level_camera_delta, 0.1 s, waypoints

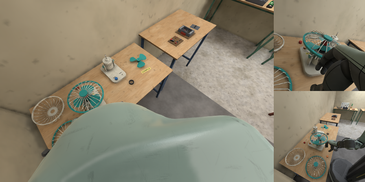R -362 698 100, -22 97 11, 0 -11 99, 41, tips 20 26 149, 30 86 150, 8 86 150, -13 48 80. Base. Camera 915, 0 89 46, 100 0 0

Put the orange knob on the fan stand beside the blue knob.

R509553495493509492499t500500500i500500500m500500500r500500499 B500500500
